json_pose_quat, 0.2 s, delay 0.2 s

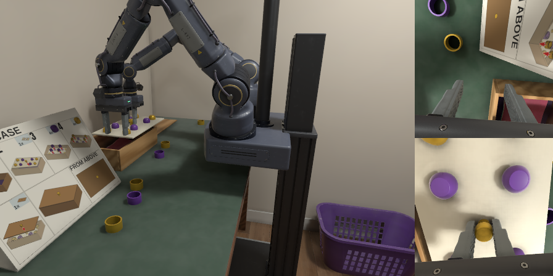R 559 -46 141, 0 0 -100, -100 -2 0, 23. L 453 234 186, -1 0 -100, 100 1 -1, 58. Base. Camera -73 1022 464, 23 -92 -32, -97 -25 2
{"right": {"position": [0.559, -0.046, 0.141], "rotation": [0.001, -0.715, 0.699, 0.000], "gripper": 0.023}, "left": {"position": [0.453, 0.234, 0.186], "rotation": [0.003, -0.702, -0.712, 0.002], "gripper": 0.058}, "base": [0.000, 0.000, 0.000]}

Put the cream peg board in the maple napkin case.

{"right": {"position": [0.587, -0.003, 0.130], "rotation": [0.003, -0.715, 0.699, 0.000], "gripper": 0.014}}
